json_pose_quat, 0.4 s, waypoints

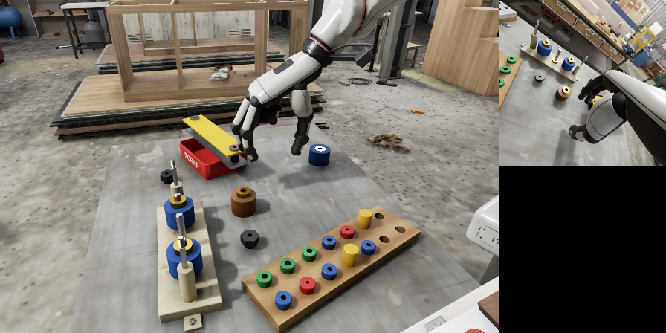R 431 -416 957, 1 -1 -100, 91 -43 1, 72, tips 21 19 176, 34 113 178, 9 113 178, -14 57 94, -30 55 84. Base. Camera 815 68 1284, -48 -71 -52, -83 56 -1
{"arm": {"position": [0.431, -0.416, 0.957], "rotation": [0.006, 0.844, 0.536, 0.003], "gripper": 0.072, "thumb": [0.021, 0.019, 0.176], "index": [0.034, 0.113, 0.178], "middle": [0.009, 0.113, 0.178], "ring": [-0.014, 0.057, 0.094], "little": [-0.030, 0.055, 0.084]}, "base": [0.000, 0.000, 0.000]}

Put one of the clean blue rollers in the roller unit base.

{"arm": {"position": [0.282, -0.449, 0.933], "rotation": [0.002, 0.900, 0.436, -0.002], "gripper": 0.073, "thumb": [0.021, 0.019, 0.177], "ring": [-0.014, 0.058, 0.094]}}
